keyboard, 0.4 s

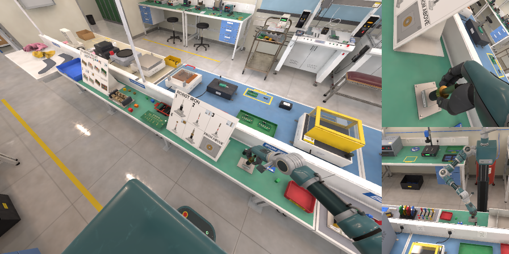R 328 662 271, 0 100 0, -28 0 96, 20, tips 14 29 124, 24 63 125, 6 64 125, -10 41 56, -22 41 51. Base. Camera 756, 0 80 60, 100 0 0

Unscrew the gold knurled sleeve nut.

> d1 r1 q30 x15 thumb 1 0 -1 ring -1 3 -1
